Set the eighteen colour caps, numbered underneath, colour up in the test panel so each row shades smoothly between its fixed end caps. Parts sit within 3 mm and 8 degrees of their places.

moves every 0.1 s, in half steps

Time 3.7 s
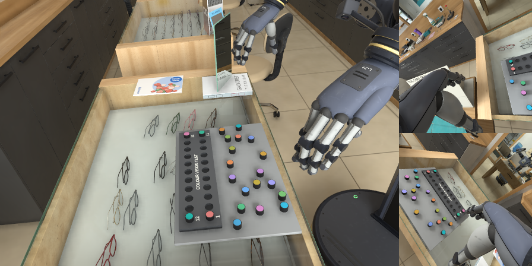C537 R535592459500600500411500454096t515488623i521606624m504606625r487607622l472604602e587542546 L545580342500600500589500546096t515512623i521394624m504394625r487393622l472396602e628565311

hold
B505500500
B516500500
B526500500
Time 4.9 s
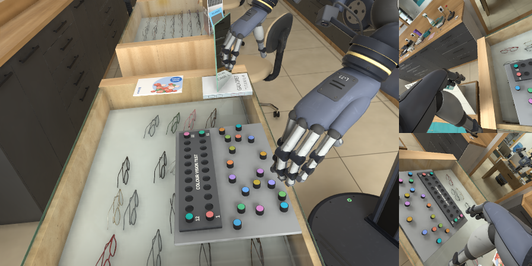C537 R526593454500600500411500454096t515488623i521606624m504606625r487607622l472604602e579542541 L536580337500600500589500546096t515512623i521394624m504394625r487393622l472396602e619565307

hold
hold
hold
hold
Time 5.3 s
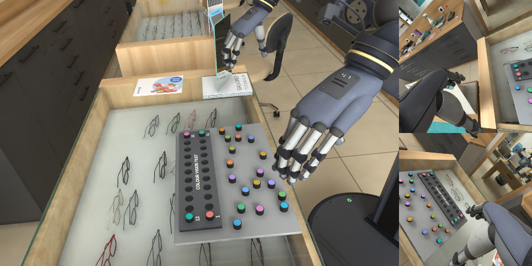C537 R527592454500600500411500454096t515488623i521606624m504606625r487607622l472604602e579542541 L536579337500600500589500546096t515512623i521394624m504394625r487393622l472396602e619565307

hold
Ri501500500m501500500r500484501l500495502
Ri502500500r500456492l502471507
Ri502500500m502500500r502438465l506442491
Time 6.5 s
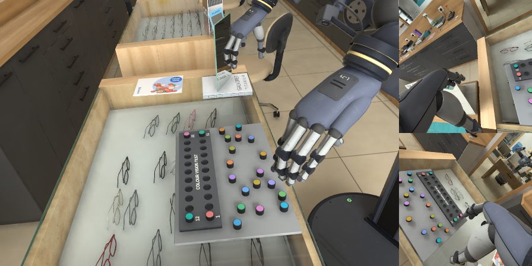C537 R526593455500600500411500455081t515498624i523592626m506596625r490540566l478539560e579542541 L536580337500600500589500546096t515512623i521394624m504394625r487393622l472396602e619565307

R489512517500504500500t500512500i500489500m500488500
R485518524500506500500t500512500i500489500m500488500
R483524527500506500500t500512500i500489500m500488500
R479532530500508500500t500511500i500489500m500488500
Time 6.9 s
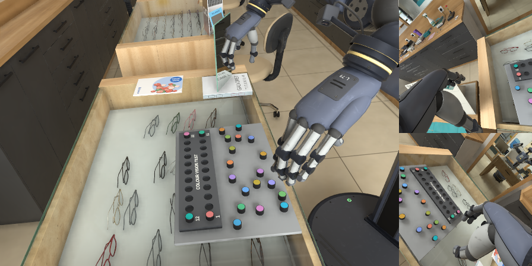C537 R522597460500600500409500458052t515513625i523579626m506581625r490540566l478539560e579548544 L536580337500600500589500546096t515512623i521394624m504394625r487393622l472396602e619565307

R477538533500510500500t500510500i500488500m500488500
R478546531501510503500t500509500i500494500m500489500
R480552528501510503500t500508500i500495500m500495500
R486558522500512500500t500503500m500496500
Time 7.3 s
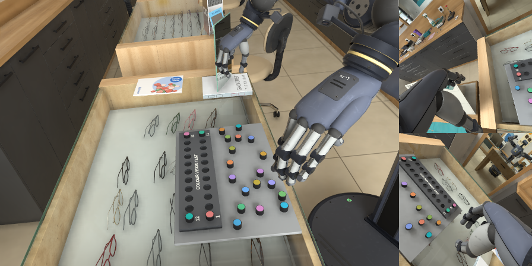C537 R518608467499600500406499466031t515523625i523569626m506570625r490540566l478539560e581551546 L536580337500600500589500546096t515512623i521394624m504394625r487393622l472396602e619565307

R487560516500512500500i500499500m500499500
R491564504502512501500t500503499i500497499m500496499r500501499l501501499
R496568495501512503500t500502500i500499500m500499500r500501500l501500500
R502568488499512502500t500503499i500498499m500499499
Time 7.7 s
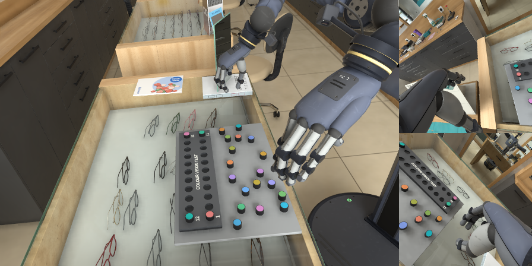C537 R516623468499600500403499475026t515525624i523567625m506567625r490541566l479539559e577558545 L536580337500600500589500546096t515512623i521394624m504394625r487393622l472396602e619565307

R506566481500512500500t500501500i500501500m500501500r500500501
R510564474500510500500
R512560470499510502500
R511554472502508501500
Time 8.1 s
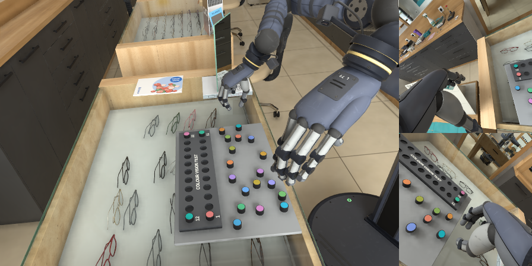C537 R518637462499600499402499482026t515526624i523568625m506567625r490540566l479539560e571578543 L536580337500600500589500546096t515512623i521394624m504394625r487393622l472396602e619565307

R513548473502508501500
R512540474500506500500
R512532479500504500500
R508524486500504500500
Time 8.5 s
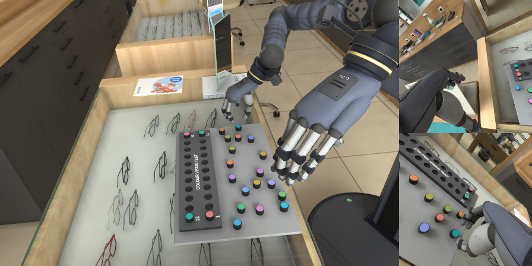C537 R521645457499600500401499487026t515526624i523568625m506567625r490540566l479539560e569593539 L536580337500600500589500546096t515512623i521394624m504394625r487393622l472396602e619565307

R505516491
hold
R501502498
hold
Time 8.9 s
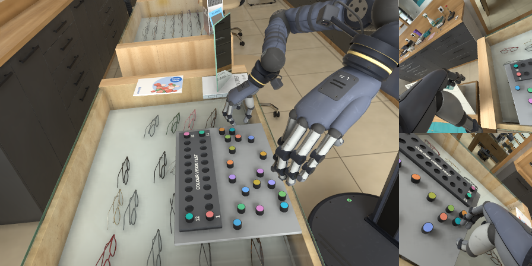C537 R521647456499600500401499487026t515526624i523568625m506567625r490540566l479539560e569596537 L536580337500600500589500546096t515512623i521394624m504394625r487393622l472396602e619565307

hold
R498490499500486500500
R496484498500470500500
R496488498500464500500
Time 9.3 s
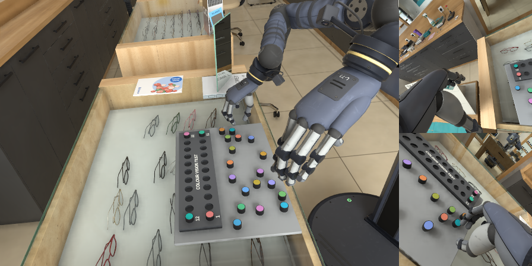C537 R520645455499600500404499473026t515526624i523568625m506567625r490540566l479539560e570592539 L536580337500600500589500546096t515512623i521394624m504394625r487393622l472396602e619565307

R493494496499464502500
R490498492500464500500
R490500492500464500500
R488498493498464499500
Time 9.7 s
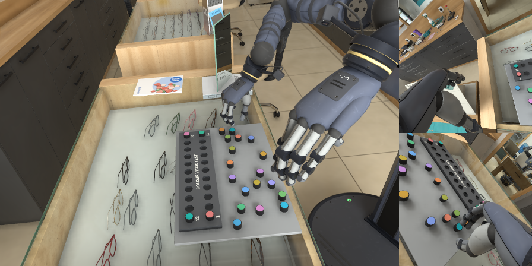C537 R518645454499600500415499447026t515526624i523568625m506567625r490540566l479539560e570585541 L536580337500600500589500546096t515512623i521394624m504394625r487393622l472396602e619565307

R488498493498464499500
R489500492500464500500
R489502492500464500500
R490502492500464500500
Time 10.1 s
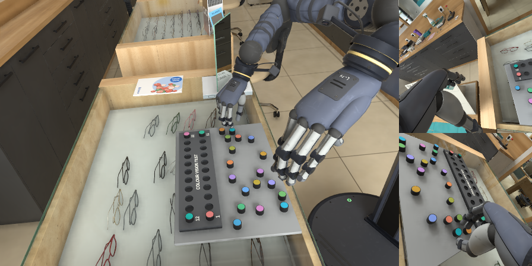C537 R516645452499600499433499426026t515526624i523568625m506567625r490540566l479539560e570585541 L536580337500600500589500546096t515512623i521394624m504394625r487393622l472396602e619565307

R493502496500464500500
R495510497499464502500
R496518498499466502500
R499512497499478502500
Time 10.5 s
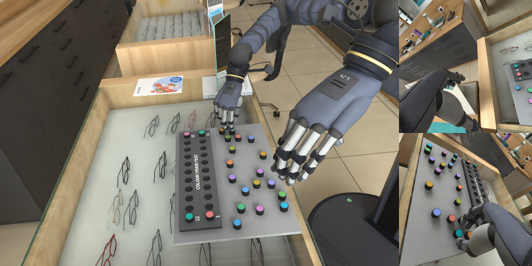C537 R515647452499600498453498412026t515526624i523568625m506567625r490540566l479539560e569587540 L536580337500600500589500546096t515512623i521394624m504394625r487393622l472396602e619565307

hold
R500500500
hold
R500502500
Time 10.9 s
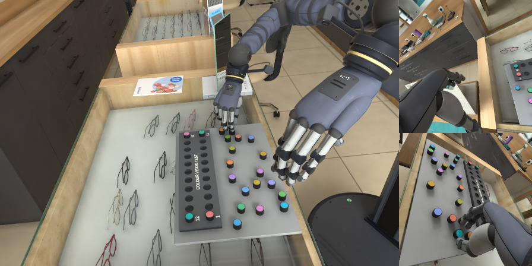C537 R515647451499600498455498411026t515526624i523568625m506567625r490540566l479539560e569588540 L536580337500600500589500546096t515512623i521394624m504394625r487393622l472396602e619565307

R499514502
R499524502501500498500t500503500i500497500m500497500
R500522500t500504500i500496500m500496500
R500514500i500496500m500496500
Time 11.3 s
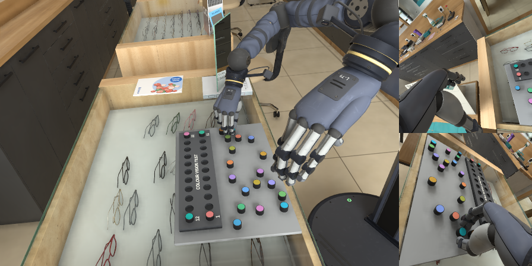C537 R514651452500600499455499411020t515529624i523565625m506564625r490540566l479539560e568590539 L536580337500600500589500546096t515512623i521394624m504394625r487393622l472396602e619565307

R500508500t500504500i500496500m500496500
R502500501i500496500m500496500
R502484501t500503500i500496500m500496500
R499468497t500498500i500501500m500495500
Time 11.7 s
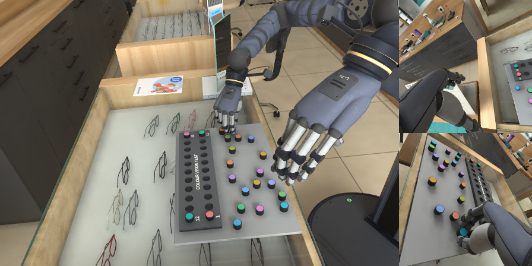C537 R514650452499600499455498411015t515530625i524561626m506561625r490540566l479539560e569590539 L536580337500600500589500546096t515512623i521394624m504394625r487393622l472396602e619565307

R495460488500504500500t500503499i500499499m500500499r500500499
R488462475500506500500t500505498m500500499r500500497l500500498
R480474453500512500500t500507499i500497500l500500497
R470486431500518500500t500505499m500499500r500500497
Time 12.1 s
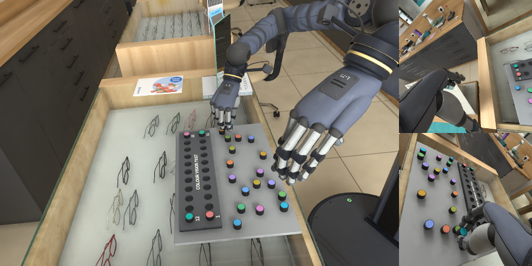C537 R511643444499600498448498414015t515532624i524562626m506562625r490540564l479539558e565594536 L536580337500600500589500546096t515512623i521394624m504394625r487393622l472396602e619565307

R461492413500524500500m500498500r500501497l500501498
R458492402500526500500t500503499i499497499
R457492399500526500500l500501498
R459494400501528503500
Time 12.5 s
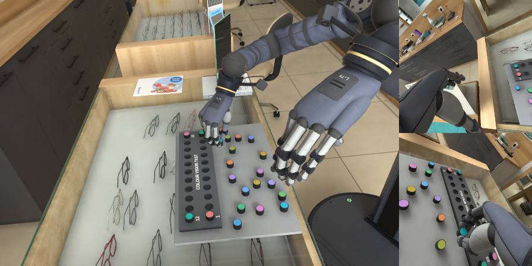C537 R503642425500600499435499424015t515531624i524561626m506561625r490541561l478540556e554609515 L536580337500600500589500546096t515512623i521394624m504394625r487393622l472396602e619565307

R459496400501528503500
R457498399499526502500
R457502399499526502500
R458506402500528500500
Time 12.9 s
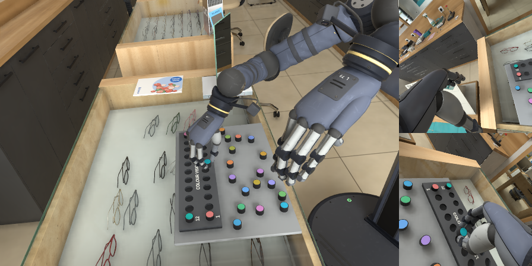C537 R492641400499600499419499442015t515531624i523561625m506561625r490541561l478540555e546615489 L536580337500600500589500546096t515512623i521394624m504394625r487393622l472396602e619565307

R458506402500528500500
R458508402501526503500
R460510410501524503500
R467512423499520502500
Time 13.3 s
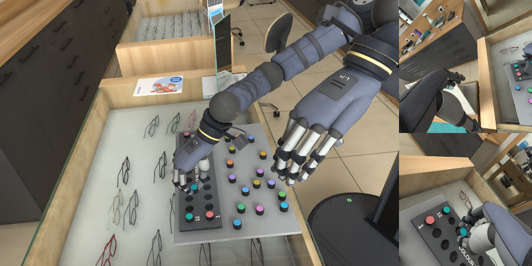C537 R484643379499600500409499458015t515531624i523561625m506561625r490541561l478540555e544612462 L536580337500600500589500546096t515512623i521394624m504394625r487393622l472396602e619565307

R477518446499514502500
R485522469499510502500
R491516488
hold
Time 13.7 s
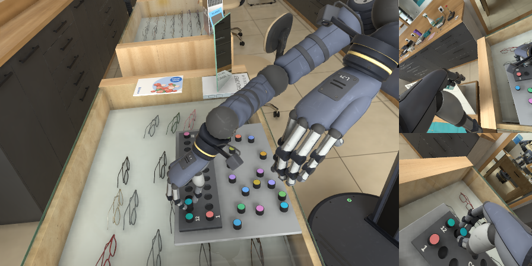C537 R481646373498600499407498464015t515531624i523561625m506561625r490541561l478540555e545610451 L536580337500600500589500546096t515512623i521394624m504394625r487393622l472396602e619565307

hold
hold
R501508498
R499516497t501504499
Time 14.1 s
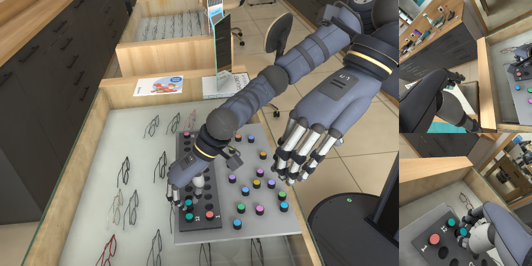C537 R481647373498600499407498464015t515531624i523561625m506561625r490541561l478540555e545610451 L536580337500600500589500546096t515512623i521394624m504394625r487393622l472396602e619565307

R501514498
R500508500t501503499i500498499
R500504500t500501500i500499500m500499500
R500504500t500499500i500501500m500501500
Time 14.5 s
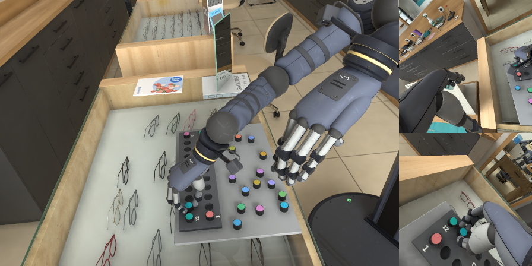C537 R481649373498600499407498464016t515530624i524562626m506561626r490541561l478540555e546611451 L536580337500600500589500546096t515512623i521394624m504394625r487393622l472396602e619565307

R500500500t500498500i500502500m500503500e496494503
R500494500t500497500i500504500m500504500
R500484500t500496500i500505500m500505500
R503478499t500497500m500505500r500500502l500500502
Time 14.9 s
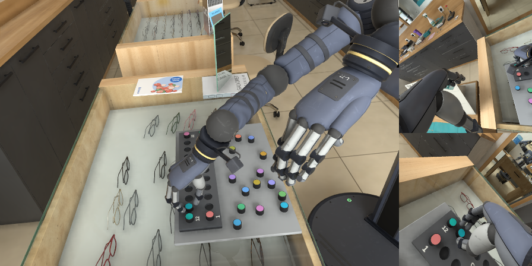C537 R481647372498600499407498464024t515527624i524566625m506566626r490541561l478540555e545610451 L536580337500600500589500546096t515512623i521394624m504394625r487393622l472396602e619565307

R511480497m500503500r500499503
R523486492500498500500i500501500
R544490483500494500500r500500502l500500502
R561494476501494498500r500500502
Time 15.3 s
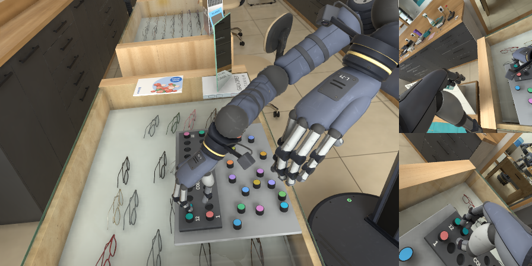C537 R488644370498600499408498461026t515526624i524568625m506568626r490540564l478540558e545611452 L536580337500600500589500546096t515512623i521394624m504394625r487393622l472396602e619565307

R572496469501492498500r500500502
R578498465500492500500l501500501
R575504468500492500500
R566508472500492500500
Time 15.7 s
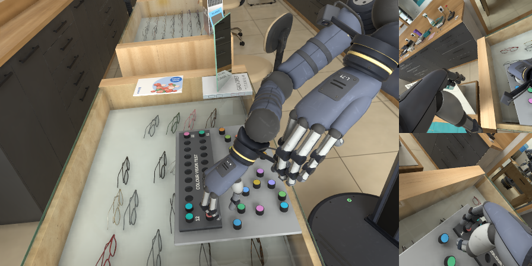C537 R504644363498600499410498456027t515526624i524568625m506568626r490540566l479540559e548615450 L536580337500600500589500546096t515512623i521394624m504394625r487393622l472396602e619565307

R547514480l500499501
R530520487500498500500
R515514494e502504501
R505504498
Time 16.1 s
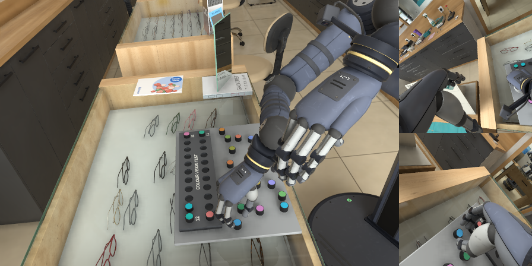C537 R510647360498600499411498455027t515526624i524568625m506568626r490540566l478539560e550618449 L536580337500600500589500546096t515512623i521394624m504394625r487393622l472396602e619565307

hold
R500500500
R500502500
R500512500
R500524500t500503500i500496500m500495500
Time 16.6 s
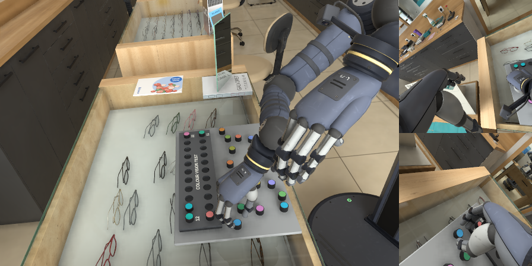C537 R510649360498600499411498455027t515526624i524568625m506568626r490540566l478539560e550618449 L536580337500600500589500546096t515512623i521394624m504394625r487393622l472396602e619565307

R500522500t500504500i500495500
R500514500t500504500i500495500m500494500
R500508500t500504500i500494500m500494500
R502500501t500503500i500494500m500494500
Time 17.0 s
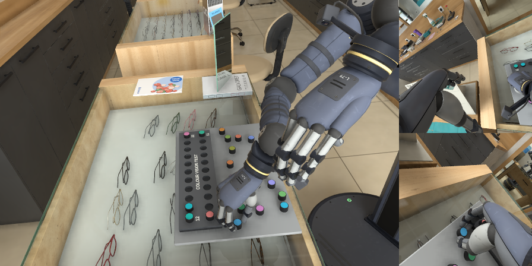C537 R510652360498600499411498455017t515530624i524563626m506562626r490540566l478539560e551619450 L536580337500600500589500546096t515512623i521394624m504394625r487393622l472396602e619565307

R502484501t500499501i500494500m500497500
R498468504t500503499i500499499m500498499
R491460509t500506498i499500499r500500498l501501498
R482462515500502500500t501509498i499498499m500496499r500500497
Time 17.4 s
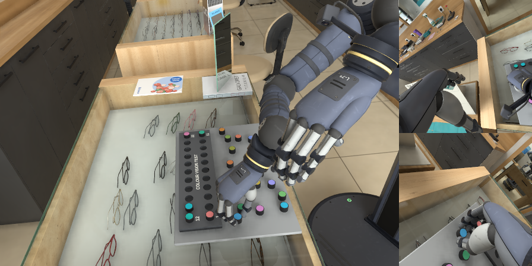C537 R509647361498600499411498455015t515529624i524560625m506559626r490540566l479539559e550617450 L536580337500600500589500546096t515512623i521394624m504394625r487393622l472396602e619565307

R469474531501504498500m500496499l501500497
R455486544501506498500t500506499i500495499r500500497l500500498
R442494555500508500500
R436496563499510502500e482490545
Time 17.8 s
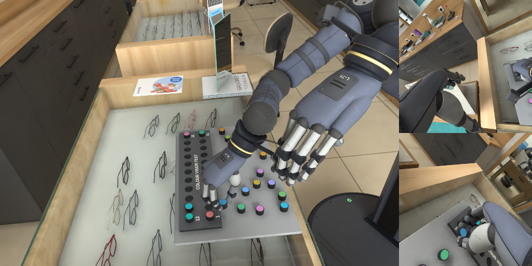C537 R500643370499600499409499459014t515530625i524559626m506559626r490540562l479540556e547615455 L536580337500600500589500546096t515512623i521394624m504394625r487393622l472396602e619565307

R435500565500510500500
R433502564500508500500i499497499r500501499l500500499
R440506559500508500500
R451508548500508500500
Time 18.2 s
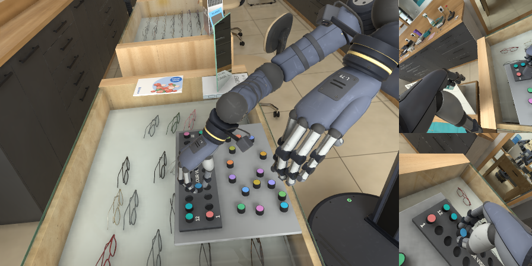C537 R486643384499600499406498465014t515530625i524559626m506559626r490541561l479540555e544613464 L536580337500600500589500546096t515512623i521394624m504394625r487393622l472396602e619565307

R466514534
R480520521
R490514510500502500500
R496504503
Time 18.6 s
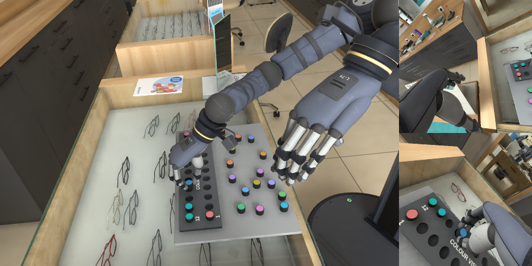C537 R480647389499600499405499467014t515530625i524559626m506559626r490541561l478540555e544614466 L536580337500600500589500546096t515512623i521394624m504394625r487393622l472396602e619565307

hold
hold
R500506500
R498512499
R498512499
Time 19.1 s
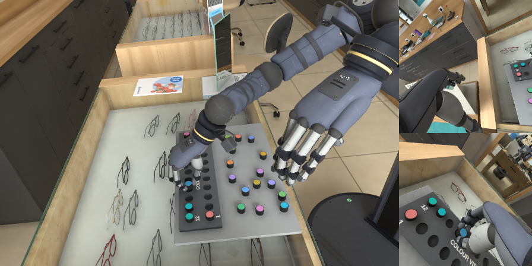C537 R480648389499600499405499468014t515530625i524559626m506559626r490541561l478540555e544614466 L536580337500600500589500546096t515512623i521394624m504394625r487393622l472396602e619565307

R500508500t501505499i499498500m500497499
R500506500t500502500i500499500m500499500
Rt500499500i500501500m500501500
R500498500t500498500i500502500m500502500
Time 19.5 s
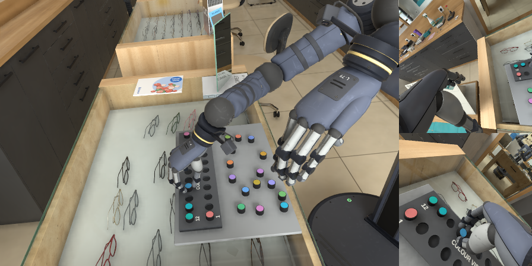C537 R480649389499600499405499468015t515529625i524560626m506559626r490541561l478540555e545615466 L536580337500600500589500546096t515512623i521394624m504394625r487393622l472396602e619565307

R500494500t500497500i500504500m500504500
R500486500t500496500i500504500m500505500
R503478499i500507499m500508499r500500502l500500502
R514478499500502500500t500499499i500505499m500505499r500499503
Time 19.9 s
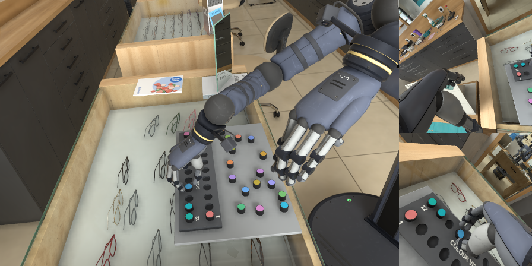C537 R480647389499600499405499468025t515525625i524565626m506565626r490541561l478540556e544614466 L536580337500600500589500546096t515512623i521394624m504394625r487393622l472396602e619565307

R530484498500504500500
R557490495500508500500t500501500r500500502l500500502
R580492491500510500500r500500502e510518510
R594496490502512501500
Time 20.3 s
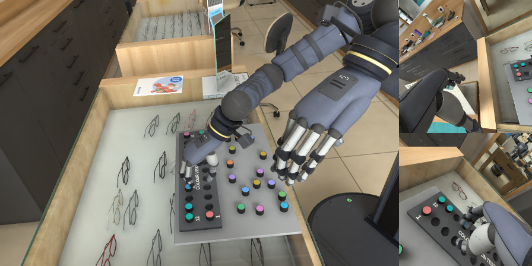C537 R492644388498600499404498473027t515526624i524568625m506568625r490540564l478540558e546617468 L536580337500600500589500546096t515512623i521394624m504394625r487393622l472396602e619565307

R602500490502514501500l501500501
R600504489501514498500r500500501
R587508491501512498500
R563516493501508498500
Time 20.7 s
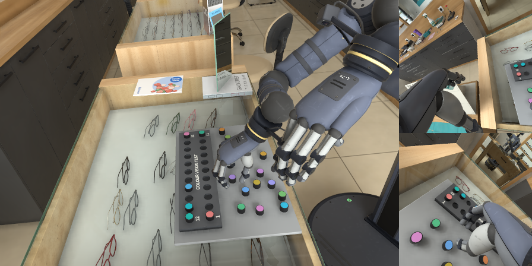C537 R512644386498600499402498483027t515526625i524568625m506568625r490540566l479540559e550623466 L536580337500600500589500546096t515512623i521394624m504394625r487393622l472396602e619565307

R541522495501504498500
R522516498
R505506498500502500500
hold
